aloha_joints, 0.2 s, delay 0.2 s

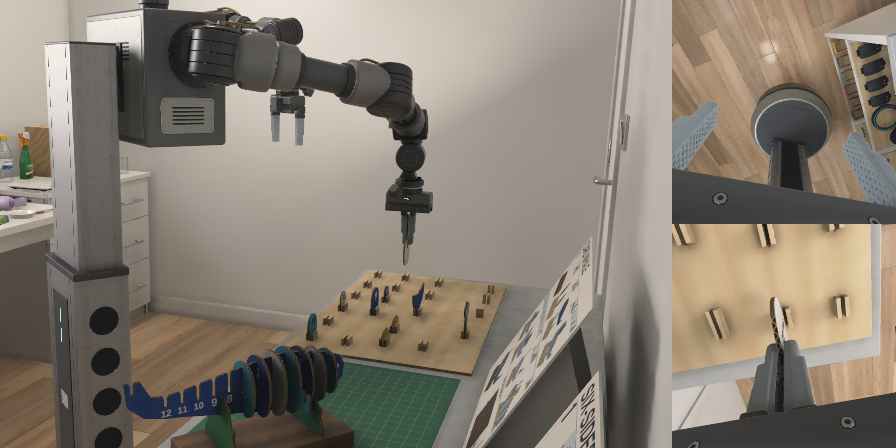R joints 82 17 -109 60 -68 3 99, 619 -218 111, 1 -1 -100, -60 80 -1, 3. L joints 105 25 -98 107 -84 13 172, 501 169 332, 0 0 -100, 0 -100 0, 110. Torso joints 860. Base. Camera -604 -1583 515, 58 79 -20, 81 -59 3
[1.836, 0.429, -1.714, 1.862, -1.471, 0.222, 2.998, 1.00, 1.432, 0.294, -1.898, 1.049, -1.182, 0.054, 1.721, 0.03, 0.860, 0.000, 0.000, 0.000]

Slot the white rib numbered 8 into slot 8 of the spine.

[1.836, 0.431, -1.714, 1.863, -1.470, 0.221, 2.997, 1.00, 1.469, 0.586, -1.852, 1.500, -1.231, -0.065, 1.761, 0.00, 0.860, 0.000, 0.000, 0.000]
